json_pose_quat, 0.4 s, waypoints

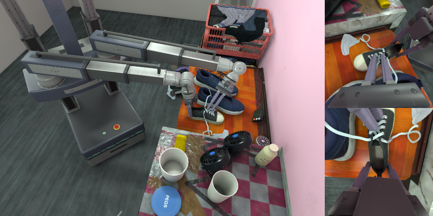R 569 414 33, 15 14 -98, 69 -72 0, 49. L 627 495 83, 11 -63 -77, -88 -43 23, 12. Camera 1034 -57 912, -52 31 -80, 53 85 -1
{"right": {"position": [0.569, 0.414, 0.033], "rotation": [0.039, -0.923, -0.370, -0.097], "gripper": 0.049}, "left": {"position": [0.627, 0.495, 0.083], "rotation": [0.264, 0.816, -0.466, 0.216], "gripper": 0.012}}

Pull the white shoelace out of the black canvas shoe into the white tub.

{"right": {"position": [0.570, 0.414, 0.032], "rotation": [0.039, -0.924, -0.369, -0.096], "gripper": 0.041}, "left": {"position": [0.628, 0.489, 0.069], "rotation": [0.245, 0.839, -0.455, 0.173]}}
